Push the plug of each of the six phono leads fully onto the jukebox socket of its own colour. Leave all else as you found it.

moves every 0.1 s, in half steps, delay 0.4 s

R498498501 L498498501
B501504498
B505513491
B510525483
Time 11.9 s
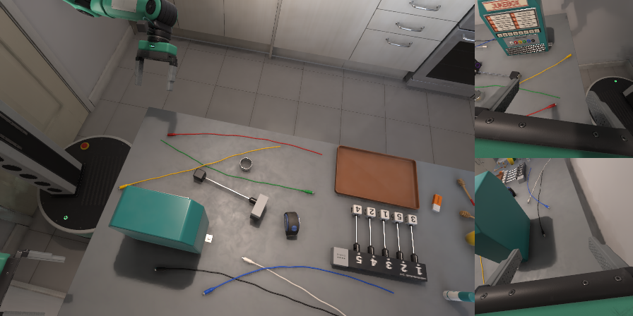C565 R398673247583555491480514403110e268654291 L437666387484559421410523536110e371657478

B515537476
B519547470
B521552465
B522555463
B522555463
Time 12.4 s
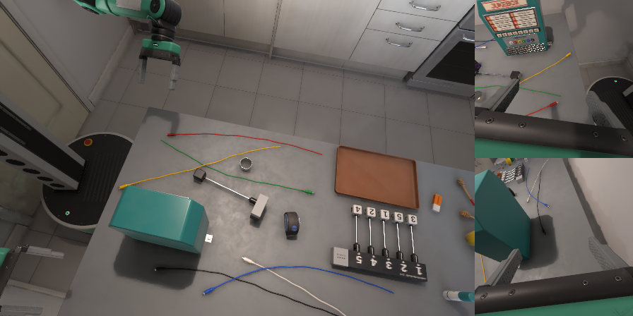C565 R395673252583555487476514404110e268654303 L441666390480559422411523540110e380657486

B521552465
B519546469
B515537475
B510526482
B505513491
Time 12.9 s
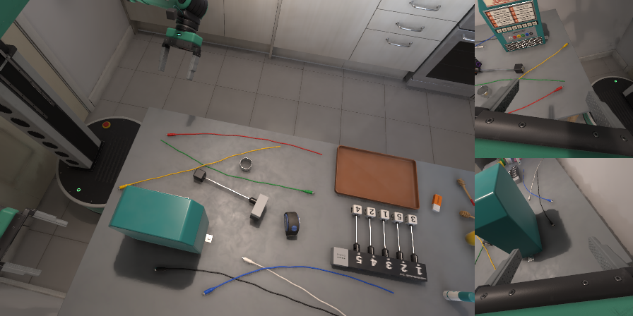C565 R391673272580555476463514408110e271654339 L455666402469559425418523552110e407657504

B502507495
B501514492
B503527484
B505539476
B507549470
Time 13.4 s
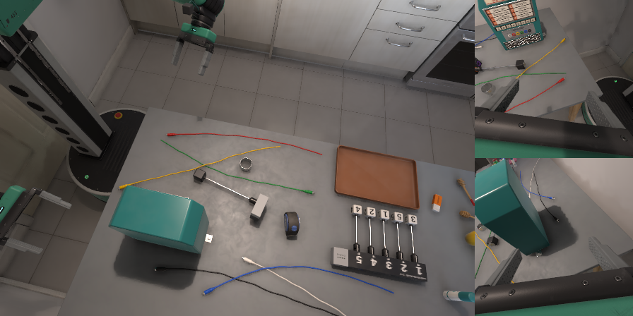C565 R389673279578555471457514411110e273654354 L461666406465559427421523557110e419657510

B508556466
B508559463
B508558463
B508556465
B507550469
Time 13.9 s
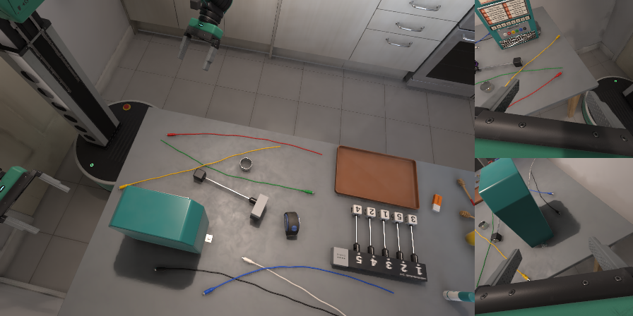C565 R384673296575555464449514415110e276654381 L468666415458559431427523564110e435657523

B505541474
B504530482
L493498495 B502517490
B502507495
B507507493
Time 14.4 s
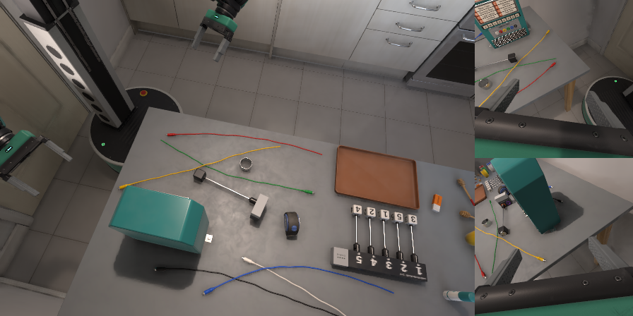C565 R379673318570555454439514422110e281654415 L477666425450559437435523573110e458657536

B514515487
B522523481
B529531475
B535537469
B539542464
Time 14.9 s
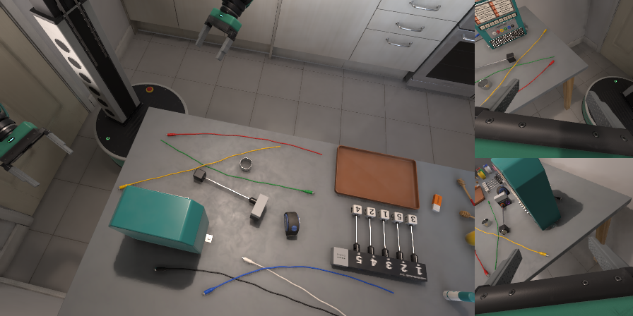C565 R377674321569555452436515425110e286654423 L479666424448559439439523575110e467657537

B542544462
B544546461
B545546460
B543544461
B539541465
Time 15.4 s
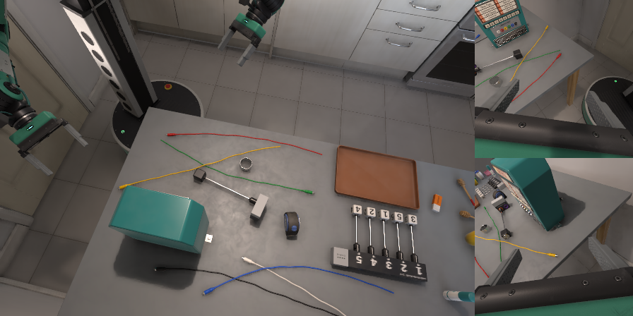C565 R387673329562555444427514433110e307654441 L501666419440559446448523582110e501657532

B535537469
B529531474
B522524480
B514516486
B507507493
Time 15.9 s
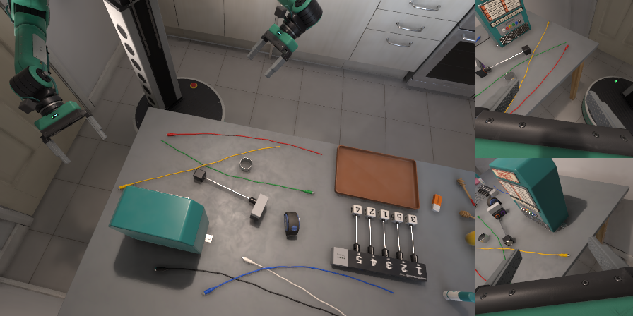C565 R397673336553555436418514444110e334654458 L523666409433559455460523589110e538657521

B505503497
B510507493
B519513486
B527518480
B535523475
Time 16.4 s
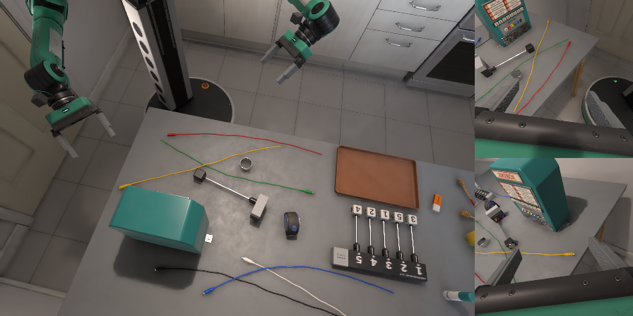C565 R400673338550555433416514448110e343654463 L529666405431559458464523590110e550657516

B542527470
B547530466
B551533463
B554534461
B556535460
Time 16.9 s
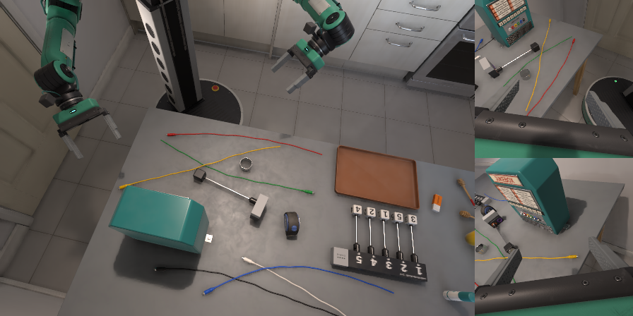C565 R407673336545555429412514455110e360654465 L541666392428559464472523593110e571657501

B556535460
B553534462
B550533464
B547530466
B541526470
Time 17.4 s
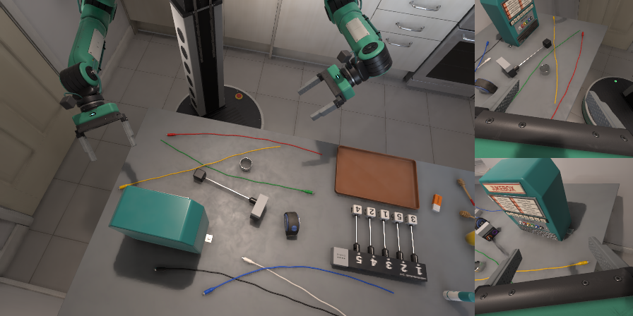C565 R418673332534555423406514469110e391654466 L558667367423559475486523596110e604657471

B534522475
B527518481
B518512487
B509506493
B504504496
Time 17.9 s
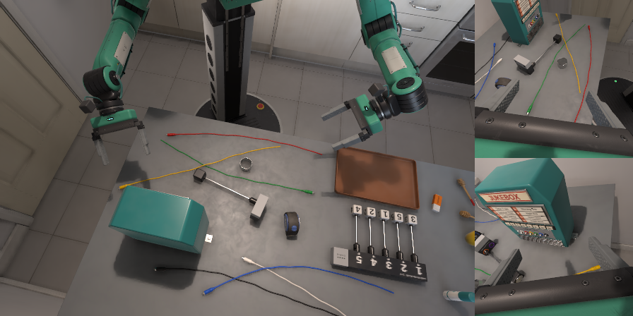C565 R426673327524555420403514481110e416654465 L570667345421559484498523597110e628657442

B505508494
B511516489
B517525483
B522533477
B527539471
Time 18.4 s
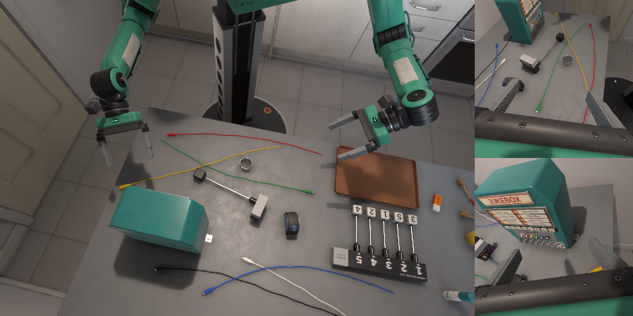C565 R427673327521555419402514484110e423654464 L572666340421559487501523597110e634657435

B531544467
B534549464
B536552462
B538553461
B539554461
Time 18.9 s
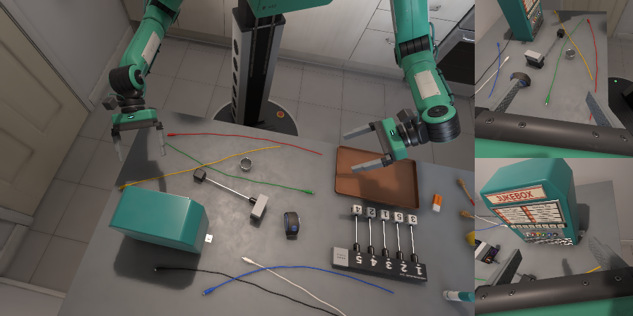C565 R439673330513555417401514493110e446654467 L584666329419559495511523597110e654657418

B538553461
B536550462
B533547465
B529542469
B525536474
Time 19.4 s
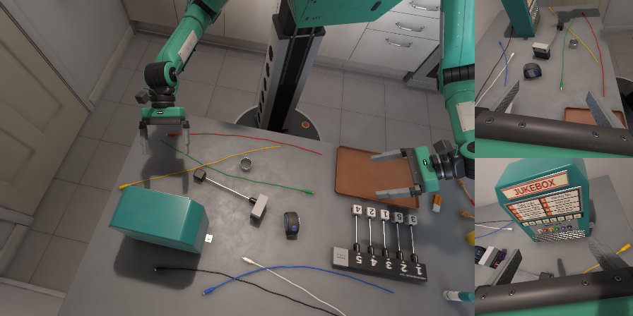C565 R455673333501555416401514508110e483654467 L599667311419559507525523594110e681657388

B520529479
B515522484
B509513490
B503505496
hold
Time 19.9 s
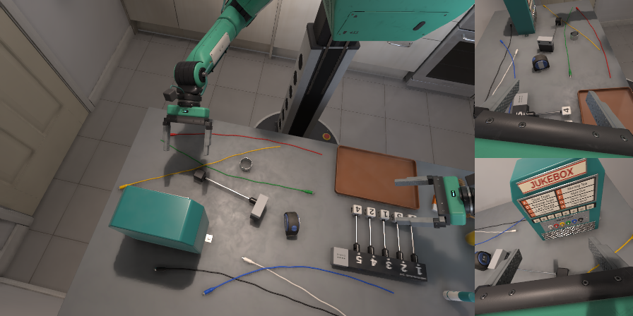C565 R468673333491555417403514519110e510654464 L608667296421559516535523591110e698657363

hold
hold
hold
hold
hold
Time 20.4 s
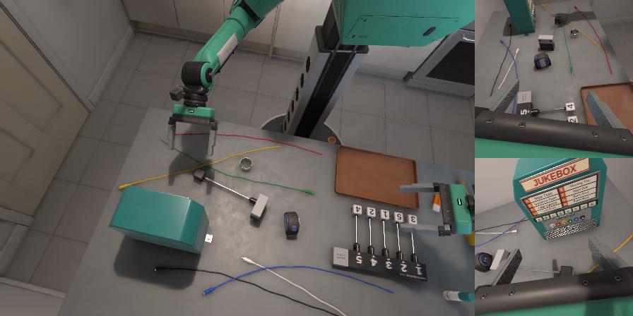C565 R469673334490555417403514521110e514654464 L608666294421559517537523590110e700657359

hold
hold
R503496500499500498500
R508492494496500495500
R512486487492500491500e495502497
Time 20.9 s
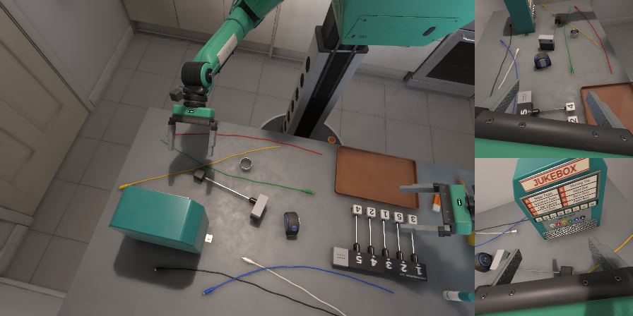C565 R469673334490555417403514521110e514654464 L608666293421559517537523590110e700657359

R517480480485500486500e489500496
R523474475482500482500e489500496
R528468471479500476500e488502492
R531460466477500470500e487502490
R533454464473500462500e482500489
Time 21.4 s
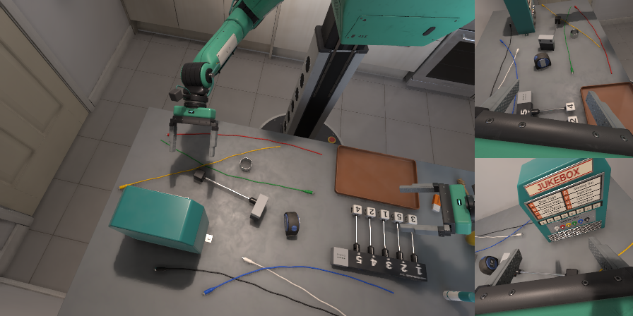C565 R471670331494550414404522520110e513654463 L608666293421559517537523590110e700657359

R533448464472502458500e481500490
R530442464471504454500e480500488
R527438467469504448500e477500488
R521438469471504441500e476500487
R515440471472504437500e476502484
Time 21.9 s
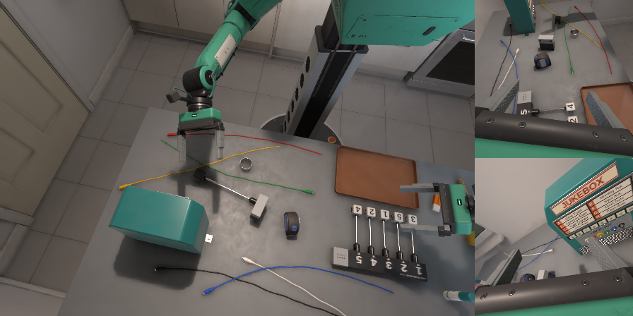C565 R480660321506529405417554512110e509654461 L608666293421559517537523590110e700657359

R508442472474506433500e473500484
R499448474477508427500e472500482
R492458478482508423500e473500481
R485472479486508419500e475500480
R479486478489510417500e472498479
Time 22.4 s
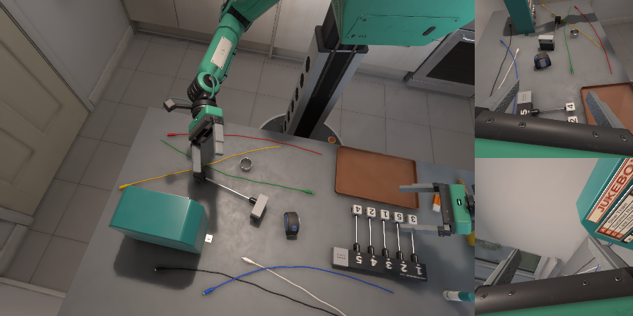C565 R485643312508498400461592495110e502654457 L608666293421559517537523590110e700657359

R479504478494512416500
R480522480503512414500
R484538482508510414500
R491554484512510416500e469494479
R498566486516512418500e475496477
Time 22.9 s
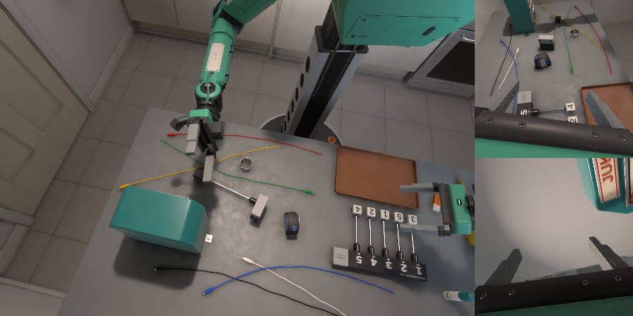C565 R480638305492486401536592484110e495654452 L608666293421559517537523590110e700657359

R512576490523512420500e471492478
R523584499529510423500e469490479
R528592511533512425500e470490483
R521602534540522424500e475486492
R496608569545538430500e488484510
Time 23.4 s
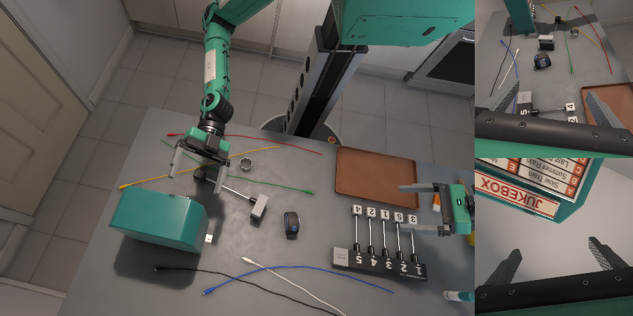C565 R478654300479513403591539485110e487652447 L608666293421559517537523590110e700657359

R462600603546552443500e503484531
R436582628541562459500e516484547
R425562640536568474500e523482551
R425546643533568483500e524482550
R432534639528564487500e523482546
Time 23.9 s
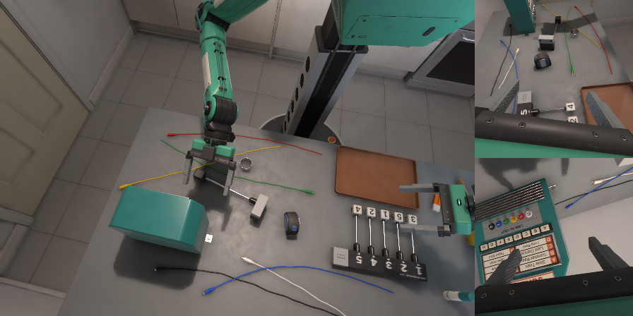C565 R478682314477561424590483459110e484649449 L608666293421559517537523590110e700657359

R444522632523560493500e522482541
R454512621521554497500e520484536
R462504606517546499500e518486530
R470500591514540501500e514486525
R479496574511532504500e511488519
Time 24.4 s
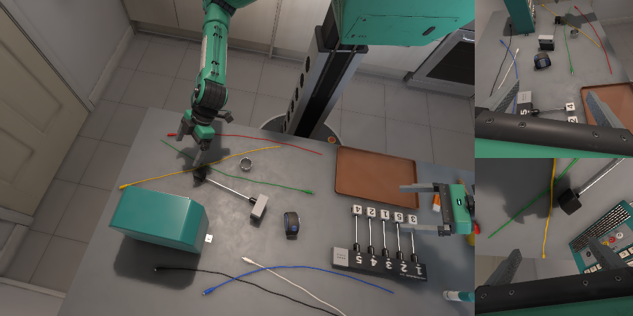C565 R460695351457583466546488412110e490643463 L608666293421559517537523590110e700657359

R484494556508524503500e509492513
R491496536506516500500e505496509
R496496520
R498498507501502502500
hold
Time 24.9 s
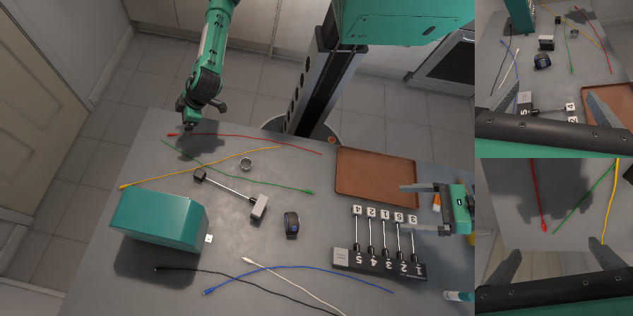C565 R452696374450586493513499401110e494639470 L608666293421559517537523590110e700657359

hold
hold
hold
hold
R503496503
hold
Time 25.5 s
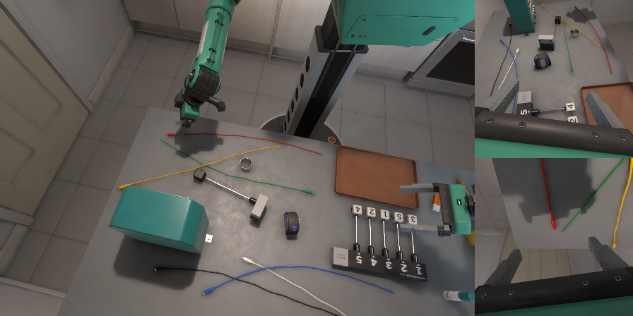C565 R452696376449586496509500400110e494639470 L608666293421559517537523590110e700657359

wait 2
R518506503500500500460
R529516504500500500460
R514528504498500501460
R491536502498500501460
R482534500500500500460e492506491
R484526500500500500473
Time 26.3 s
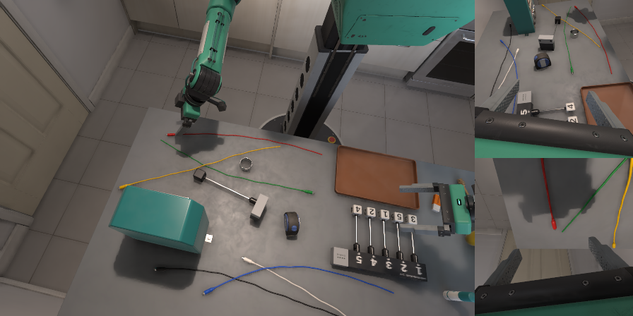C565 R454697376450586496509500400100e497640471 L608666293421559517537523590110e700657359

R493514501
hold
R501498502
hold
R498500501
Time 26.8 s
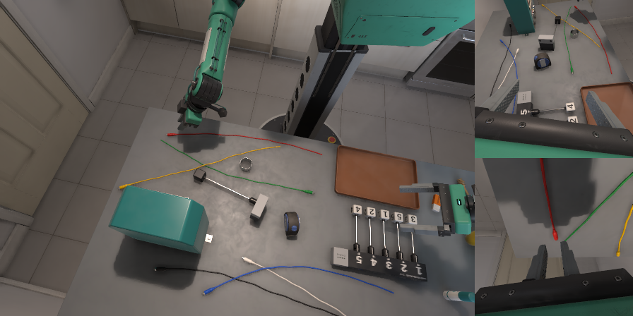C565 R452705376449586495509500400022e497642469 L608666293421559517537523590110e700657359

R487516500
R475532498500500497500
R468540496
R468540496
R475534498e487506485
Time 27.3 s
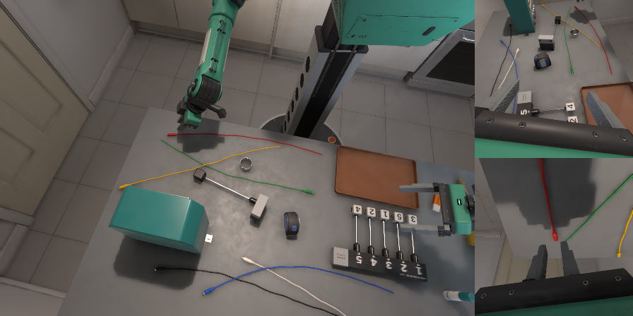C565 R451706376449586495509500400022e497642469 L608666293421559517537523590110e700657359

R482528500
R487522500
R493516501
R496506501
hold
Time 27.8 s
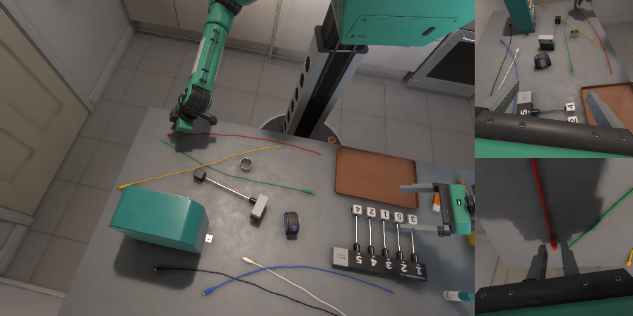C565 R443717375450586496509500400022e494644464 L608666293421559517537523590110e700657359

hold
R498504501
R498504501500500500478
hold
hold
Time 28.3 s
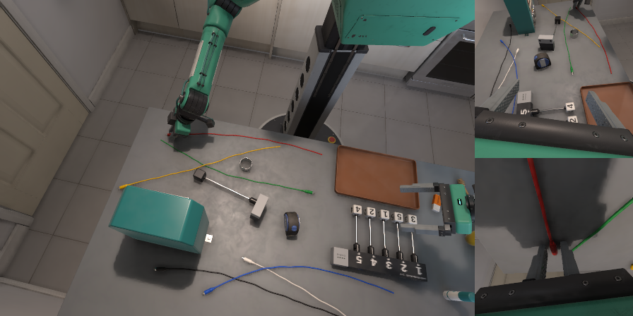C565 R442719375450586495509500400022e494645464 L608666293421559517537523590110e700657359

hold
R498500504
R503480503
R508452501
R517430489497494500500e486476515
R523424472494488500500e481476511
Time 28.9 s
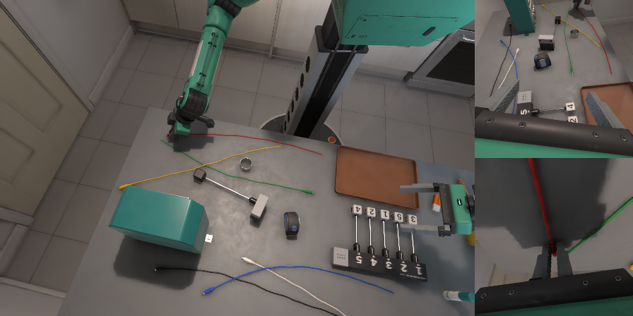C565 R441719374450587495509500400010e494645463 L608666293421559517537523590110e700657359

R532432449490480498500e477484498
R539442425486474496500e473492487
R539454419483472496500e469494482
R533466422483468496500
R525474428483466496500
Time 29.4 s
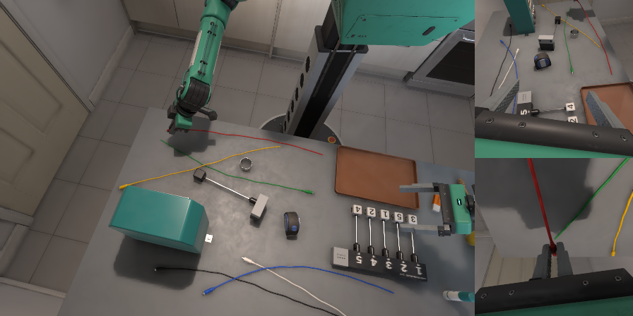C565 R447703368452587487518495402010e490640466 L608666293421559517537523590110e700657359

R521480435484468493500
R516486442484468490500
R511490446484468490500e454470484
R511496448485468489500
R511502454485468489500
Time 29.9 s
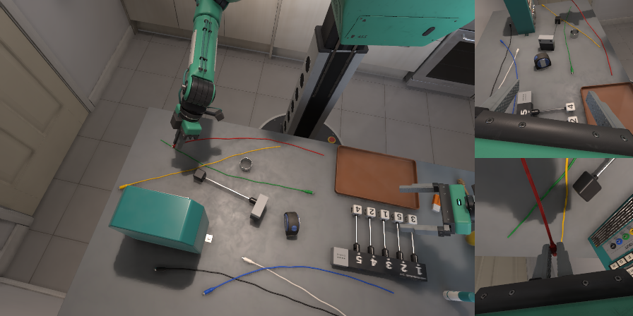C565 R455694347463585462545480413010e481638461 L608666293421559517537523590110e700657359

R513506460487468488500
R518510466488466489500
R520514467490466488500
R521516472490468485500
R517514477490470485500e424418436
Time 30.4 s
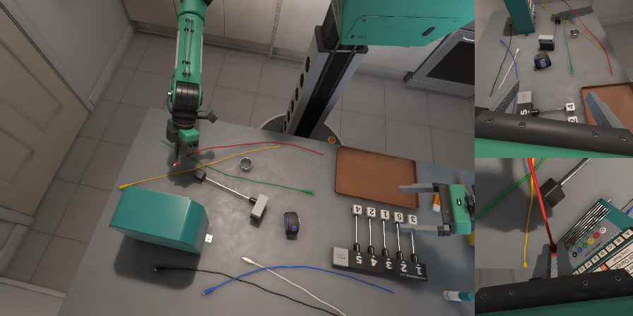C565 R458694333487581443566464434010e468629456 L608666293421559517537523590110e700657359

R516514479491472487500e427416423
R513514481495474488500e452448431
R508512482497474490500e485500458
R509508479495474488500e513546484
R510508478495476485500e526570491
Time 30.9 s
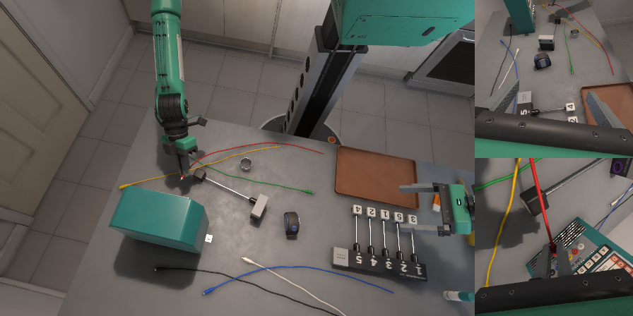C565 R463698324515575436577450460010e450610441 L608666293421559517537523590110e700657359

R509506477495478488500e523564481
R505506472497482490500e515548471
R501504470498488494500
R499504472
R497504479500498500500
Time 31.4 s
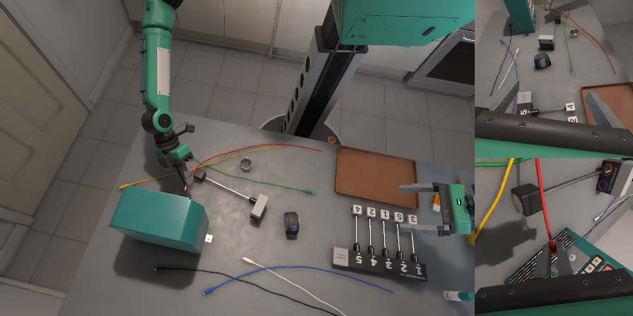C565 R464702318538570439578440480010e452620434 L608666294421559517537523590110e701657359

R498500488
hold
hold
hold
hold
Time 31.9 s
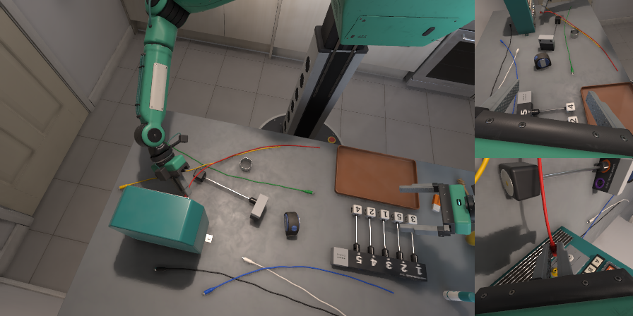C565 R463703311543568441577438485010e453626427 L608666293421559517537523590110e700657359

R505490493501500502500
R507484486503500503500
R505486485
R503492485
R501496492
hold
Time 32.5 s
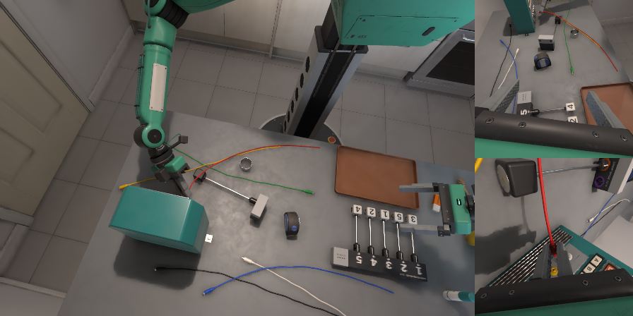C565 R464702309542569442578439484010e452624426 L608666293421559517537523590110e701657359

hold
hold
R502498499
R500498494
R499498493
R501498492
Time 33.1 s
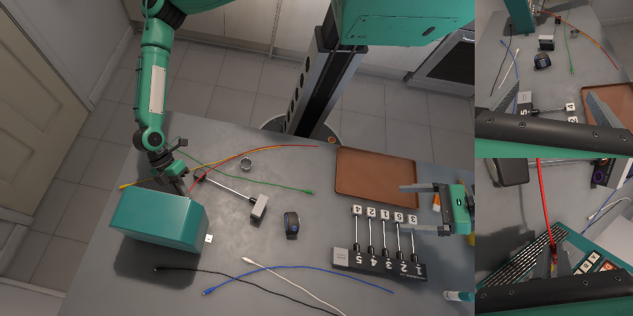C565 R464701307542569442578439484010e451624424 L608666293421559517537523590110e700657359

R500498494
R500496497
R499494498
R497492497
R497492497
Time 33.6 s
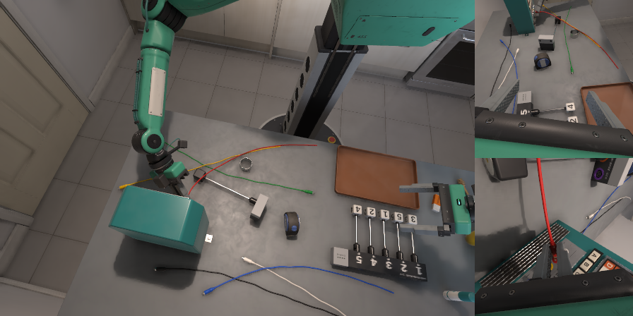C565 R464702305542569442578439484010e452625422 L608666293421559517537523590110e700657359

R496492495
hold
R497492497497502500500
hold
hold
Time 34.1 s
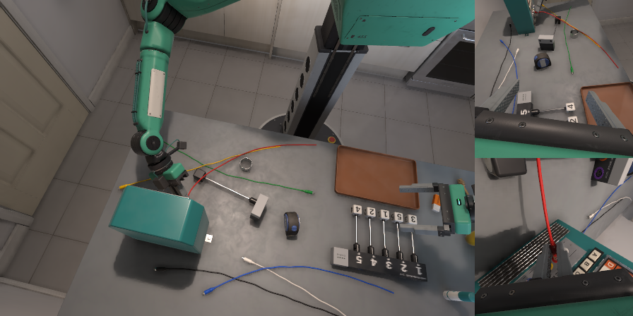C565 R463701305543570443578439484010e451625421 L608666293421559517537523590110e701657359

hold
R496492493497500487500
R497492490495500473500
R497494487492502470500
R498494488491502468500
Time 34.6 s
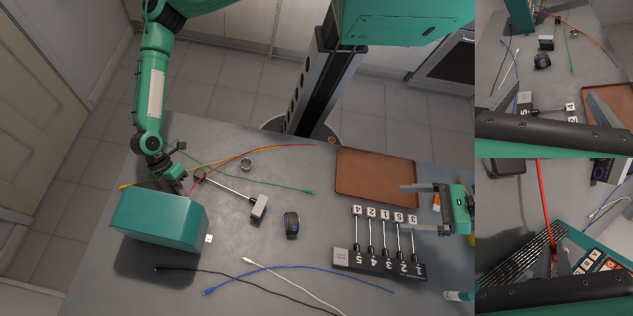C565 R463701305543570443577439484010e451625421 L608666293421559517537523590110e701657359

R498494488491502468500
R498494488492504470500
R500494487491504471500
R500494487491504474500e519528470
R498496486497504497500
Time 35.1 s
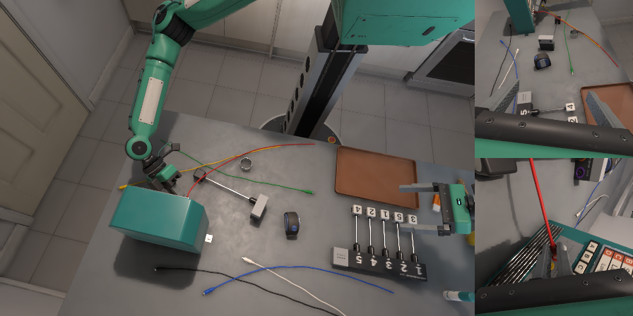C565 R463701304560554441559420488010e459638417 L608666294421559517537523590110e700657359

R498496486502504524500
R497496487506504537500
R498496488506502537500
R498496488504502539500
R498496488502502533500
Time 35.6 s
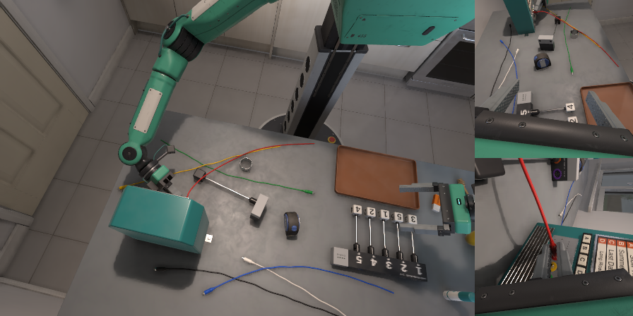C565 R463701303567542439546412490010e461640415 L608666294421559517537523590110e700657359

R500496487497502505500
R500494487492502478500
R500494487489502465500
R500494487490504467500
R501496492493506480500
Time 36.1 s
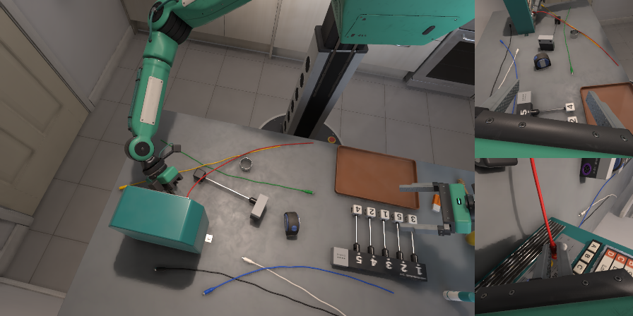C565 R462701302551565443571431485010e454631417 L608666294421559517537523590110e700657359

R502496496
R503496500e497496505
R503496503e495496504
hold
hold
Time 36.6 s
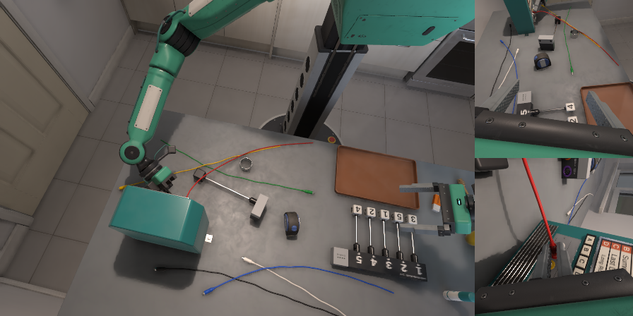C565 R462701302565547440551415489010e461640415 L608666293421559517537523590110e700657359

R503496503498500501512
hold
hold
hold
R500496503
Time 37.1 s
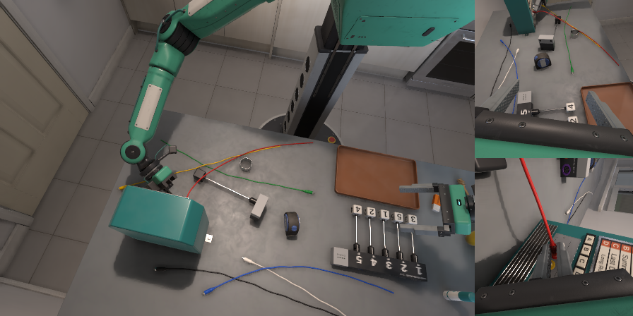C565 R462701302564547439551415489010e460639416 L608666293421559517537523590110e701657359

R492486512
R480474525
R467462539501504504500
R458454549502508509500
R449450560500512513500
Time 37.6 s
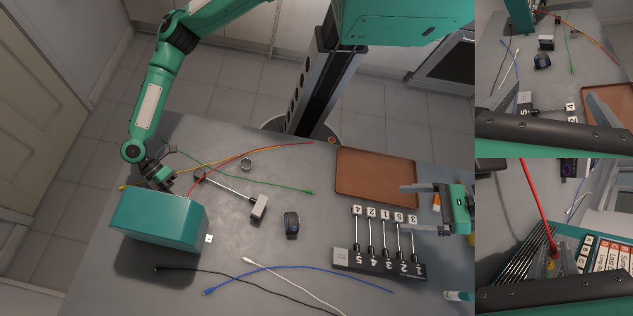C565 R462700303564547439552415489022e460638417 L608666293421559517537523590110e701657359

R441450563503514516500
R426460555506516519500e484442556
R412472538505520522500e487454534
R404488517507522523500e485464510
R402504497508522525500e480470486
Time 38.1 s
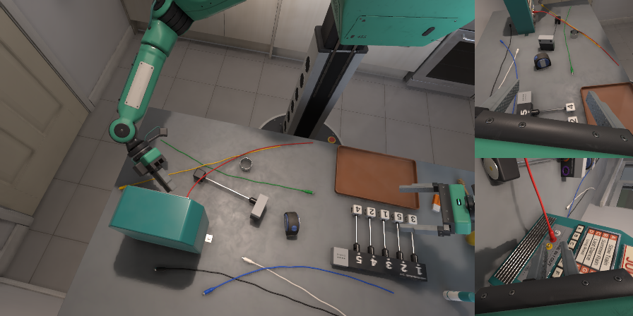C565 R451689315555552435557419484022e455626433 L608666293421559517537523590110e701657359

R406512486510524523500e475470471
R415516481512524524500e474468464
R422518480512524524500e472464455
R426518479512524524500
R432522479517524523500
